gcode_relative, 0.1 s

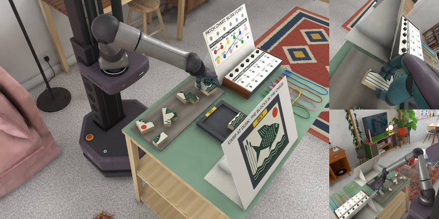R 461 201 804, 0 0 -100, 12 99 0, 25, tips 15 26 125, 24 66 126, 6 66 125, -10 42 56, -22 41 52. Base. Camera 955 -614 1725, -43 48 -76, 74 68 1

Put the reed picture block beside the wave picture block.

G91 G1 X13.4 Y-11.1 Z2.1 A-0.4 B-0.4 C0.5 S9.8
M100 (ring) -0.9 0.7 -0.3
M100 (little) -0.3 0.8 -0.9
